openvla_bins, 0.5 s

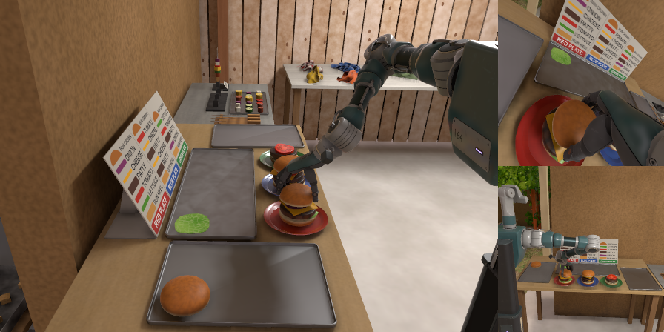R 139 81 1121, -2 90 44, -92 -19 34, 90, tips 15 -6 124, 21 99 125, 4 99 125, -12 94 121, -28 93 107. Base. Camera 639, 2 -90 -43

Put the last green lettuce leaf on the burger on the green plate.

129 96 113 128 128 128 255 128 119 126 128 136 125 128 137 126 128 140 126 128 139 123 128 128 128
